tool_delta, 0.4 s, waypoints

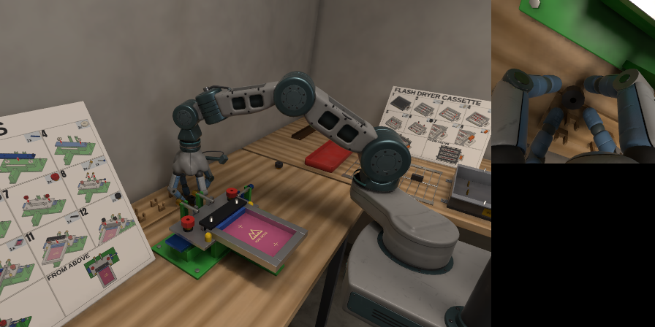R -139 521 812, 0 100 0, -78 0 -63, 47, tips 0 -34 158, 33 0 157, 0 33 157, -33 0 157. Base. Camera 551, 2 44 90, 100 -5 0

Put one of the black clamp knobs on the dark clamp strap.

R500500503500500501498t500502500i498500500m500498500r502500500 B500500500
